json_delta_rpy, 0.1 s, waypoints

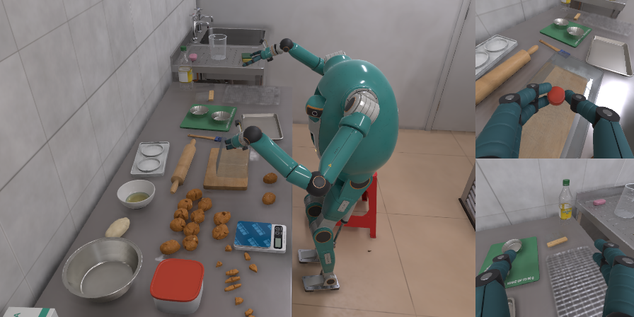R 397 -600 269, 82 -32 -47, -37 -93 -1, 122, tips 0 -70 146, 12 69 147, -12 69 147. L 493 105 162, 29 -73 -62, -93 -37 1, 18, tips 0 22 145, 12 -13 146, -12 -14 146. Base. Camera 507 1561 1078, -2 -83 -56, -100 2 -1

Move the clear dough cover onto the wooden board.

{"right": {"position": {"x": -0.3, "y": 0.0, "z": 0.5}, "rotation": {"roll": 0.0, "pitch": -0.1, "yaw": 0.1}, "thumb": {"thumb_x": 0.0, "thumb_y": 0.3, "thumb_z": -0.8}, "index": {"index_x": 0.0, "index_y": -0.2, "index_z": -0.2}, "middle": {"middle_x": 0.0, "middle_y": -0.2, "middle_z": -0.2}}, "left": {"position": {"x": 17.3, "y": -14.3, "z": -4.9}, "rotation": {"roll": -0.2, "pitch": -0.3, "yaw": 0.2}, "grip": 0.03, "thumb": {"thumb_x": 0.0, "thumb_y": -19.9, "thumb_z": -8.0}, "index": {"index_x": 0.0, "index_y": 13.9, "index_z": -5.5}, "middle": {"middle_x": 0.0, "middle_y": 14.3, "middle_z": -5.3}}}
